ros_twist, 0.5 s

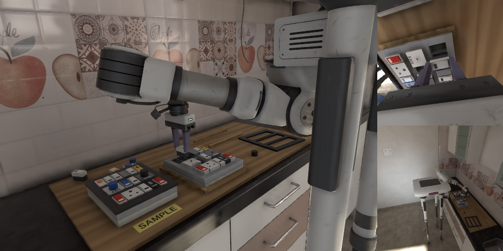R 634 2 916, -1 0 -100, 100 -3 -1, 44. Base. Camera 7 514 1219, 72 -64 -27, -67 -74 -7

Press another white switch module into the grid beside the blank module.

twist: {linear: {x: 0.000, y: 0.001, z: -0.051}, angular: {x: 0.00, y: 0.00, z: 0.00}}
gripper: {position: 0.030}
cmd_vel: {linear: {x: 0.000, y: 0.000}, angular: {z: 0.000}}
